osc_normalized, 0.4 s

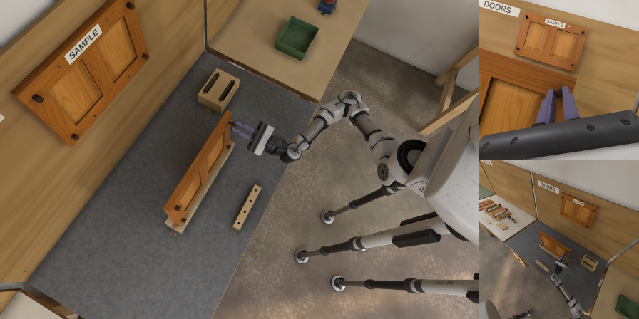R 761 210 253, 90 33 29, 15 -85 50, 14. Base. Camera 518 635 1143, 16 -35 -92, -78 -62 9

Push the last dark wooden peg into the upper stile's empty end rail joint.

[0.078, 0.017, -0.005, 0.000, 0.000, 0.000, 1.00, 0.000, 0.000, 0.000]
